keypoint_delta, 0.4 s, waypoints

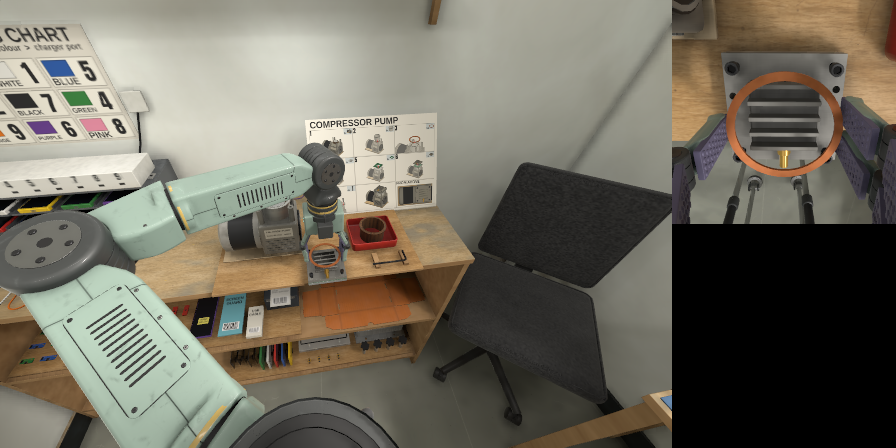R -28 486 424, 0 100 1, 99 0 16, 78. Base. Head -11 42. Camera 553, 0 67 74, 100 0 0

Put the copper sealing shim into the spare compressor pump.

R478361518508501526491501474
